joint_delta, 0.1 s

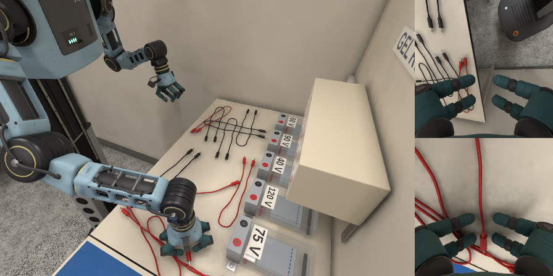R joints 18 27 -9 64 29 -80 -21, 470 -395 -8, 1 0 -100, 96 29 1, 24, tips 19 -20 108, 19 20 109, -19 20 109, -19 -19 109. L joints -14 25 -20 135 16 -98 4, 331 164 132, 22 -10 -97, -84 48 -24, 24, tips 19 20 109, 19 -20 109, -19 -20 109, -19 21 109. Torso joints 883. Base. Camera 551 -643 580, -7 78 -63, 100 7 -2

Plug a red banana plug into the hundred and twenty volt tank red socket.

R502498498493499504498501t500500501i500500501m500500500r500500500 L502499499499500499500500t500500500i500500500m500500500r500500500 B500500500
